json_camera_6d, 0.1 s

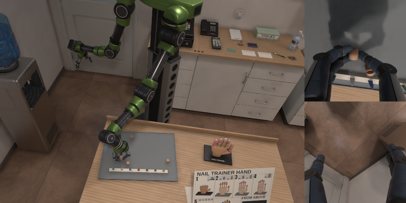R -610 -336 2136, -6 70 71, -72 46 -51, 126, tips 0 -75 146, 12 74 147, -12 74 147. L -189 349 1464, -6 70 71, 99 -4 12, 9, tips 0 13 144, 12 -14 146, -12 -13 146. Base. Camera 2182, 6 -70 -71
{"right": {"position": [-0.610, -0.336, 2.136], "rotation": [0.688, 0.544, -0.480, -0.724, 0.460, -0.514], "gripper": 0.126, "thumb": [0.000, -0.075, 0.146], "index": [0.012, 0.074, 0.147], "middle": [-0.012, 0.074, 0.147]}, "left": {"position": [-0.189, 0.349, 1.464], "rotation": [-0.112, -0.712, 0.693, 0.992, -0.036, 0.123], "gripper": 0.009, "thumb": [0.000, 0.013, 0.144], "index": [0.012, -0.014, 0.146], "middle": [-0.012, -0.013, 0.146]}, "base": [0.000, 0.000, 0.000]}

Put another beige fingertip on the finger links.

{"right": {"position": [-0.610, -0.336, 2.136], "rotation": [0.688, 0.545, -0.480, -0.724, 0.460, -0.515], "gripper": 0.126, "thumb": [0.000, -0.075, 0.146], "index": [0.012, 0.074, 0.147], "middle": [-0.012, 0.074, 0.147]}, "left": {"position": [-0.190, 0.348, 1.463], "rotation": [-0.112, -0.712, 0.693, 0.992, -0.036, 0.123], "gripper": 0.000, "thumb": [0.000, 0.003, 0.141], "index": [0.012, -0.005, 0.143], "middle": [-0.012, -0.004, 0.143]}, "base": [0.000, 0.000, 0.000]}
